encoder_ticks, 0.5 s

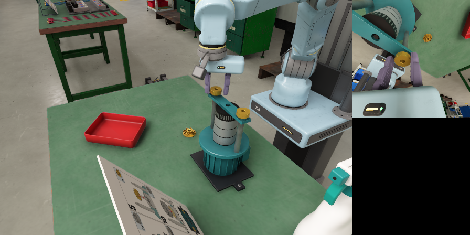R joints -44 36 -47 76 -3 96 94, 591 160 1059, -1 1 -100, 81 -59 -1, 36. Torso joints 453. Camera 901 626 1364, -33 -74 -58, -90 43 -2
1553,2457,1511,2908,2018,3136,3122,36,453

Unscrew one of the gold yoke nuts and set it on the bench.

1438,2516,1280,2959,2123,3193,3713,36,453
